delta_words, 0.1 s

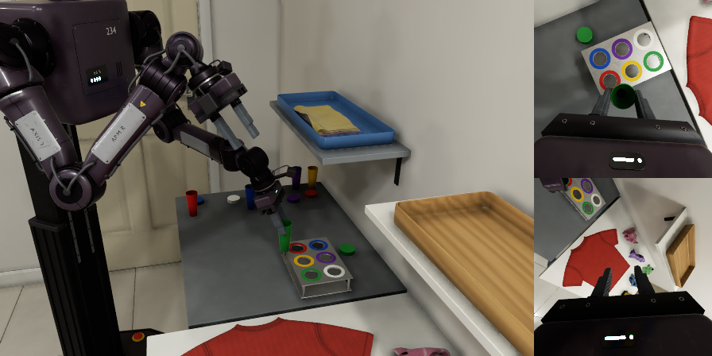R -49 310 870, 55 81 -21, 76 -59 -28, 40. L 45 656 1095, 41 91 -11, -27 1 -96, 41. Base. Camera 797, 0 42 91, 100 1 0

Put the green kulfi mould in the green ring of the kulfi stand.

R right 0 L right 26 up 1 near 40 cw 5 close 2 B500500500
